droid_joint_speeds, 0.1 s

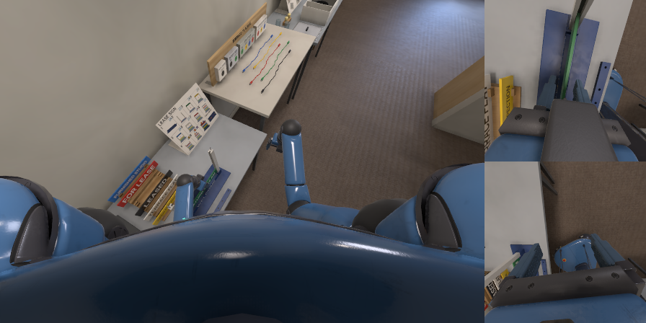R joints -2 7 104 1 -103 -157, 502 -198 313, 14 2 -99, -35 -93 -7, 94. L joints 9 -13 89 14 -63 -44, 392 216 122, 26 -17 -95, -51 -86 1, 36. Torso joints 845. Base. Camera 92 -2 1049, 43 -1 -90, -3 -100 0

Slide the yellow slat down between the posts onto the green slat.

[0.00, 0.01, -0.02, 0.00, 0.00, 0.00, 0.00, 0.29, 0.04, 0.64, -0.10, -0.88, -0.15, 0.61, 0.000, 0.000, 0.000, 0.00]
